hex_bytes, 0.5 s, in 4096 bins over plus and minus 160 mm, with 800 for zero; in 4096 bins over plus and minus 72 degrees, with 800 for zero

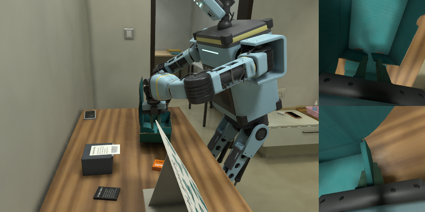R -31 532 1297, -48 88 0, 1 0 100, 9. L -7 475 1074, 9 100 0, 100 -9 -2, 23. Base. Camera 1333, 1 33 95, 100 -2 0

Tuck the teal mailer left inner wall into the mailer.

840801791808801805F065A18AD5A091E84A56FA6F800800800
